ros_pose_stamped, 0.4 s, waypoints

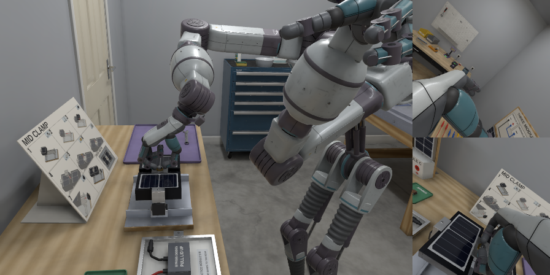R 735 5 133, -1 0 -100, 97 -25 -1, 4, tips 24 41 133, 27 75 136, 8 55 80. L 636 527 579, 97 7 -24, 7 -100 -1, 119, tips 21 14 152, 30 -130 154, 6 -130 154. Base. Camera 941 859 612, -36 -85 -39, -93 38 3
right_pose: {position: {x: 0.7348, y: 0.0047, z: 0.1332}, orientation: {x: -0.791, y: -0.612, z: 0.003, w: 0.001}}
right_gripper: {position: 0.0040}
right_thumb: {thumb_x: 0.0241, thumb_y: 0.0406, thumb_z: 0.1328}
right_index: {index_x: 0.0268, index_y: 0.0751, index_z: 0.1361}
right_middle: {middle_x: 0.0085, middle_y: 0.0549, middle_z: 0.0797}
left_pose: {position: {x: 0.6362, y: 0.5270, z: 0.5792}, orientation: {x: -0.786, y: -0.023, z: -0.617, w: 0.026}}
left_gripper: {position: 0.1190}
left_thumb: {thumb_x: 0.0215, thumb_y: 0.0136, thumb_z: 0.1519}
left_index: {index_x: 0.0299, index_y: -0.1296, index_z: 0.1536}
left_middle: {middle_x: 0.0058, middle_y: -0.1301, middle_z: 0.1545}
base: {forward: 0.0000, left: 0.0000, turn_left: 0.000}

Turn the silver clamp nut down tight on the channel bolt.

right_pose: {position: {x: 0.7370, y: 0.0039, z: 0.1328}, orientation: {x: -0.521, y: -0.854, z: 0.000, w: 0.003}}
right_gripper: {position: 0.0049}
right_thumb: {thumb_x: 0.0240, thumb_y: 0.0402, thumb_z: 0.1333}
right_index: {index_x: 0.0268, index_y: 0.0766, index_z: 0.1351}
right_middle: {middle_x: 0.0085, middle_y: 0.0547, middle_z: 0.0892}
left_pose: {position: {x: 0.6367, y: 0.5265, z: 0.5789}, orientation: {x: -0.786, y: -0.023, z: -0.617, w: 0.026}}
left_thumb: {thumb_x: 0.0213, thumb_y: 0.0135, thumb_z: 0.1519}
left_index: {index_x: 0.0299, index_y: -0.1295, index_z: 0.1536}
left_middle: {middle_x: 0.0058, middle_y: -0.1300, middle_z: 0.1545}
base: {forward: 0.0000, left: -0.0002, turn_left: 0.000}
